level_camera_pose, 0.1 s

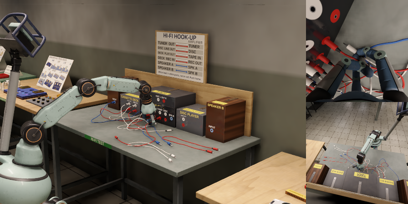R -6 733 2373, 19 96 20, -64 28 -71, 15, tips 0 28 100, 10 2 143, -7 1 143. Base. Camera 745, 0 24 97, 100 0 0
R498683843519596520436528429015t500500500i500500500m500500500 B500500500

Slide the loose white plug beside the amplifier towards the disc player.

R498684843519596521436528429013i501502501m506497496
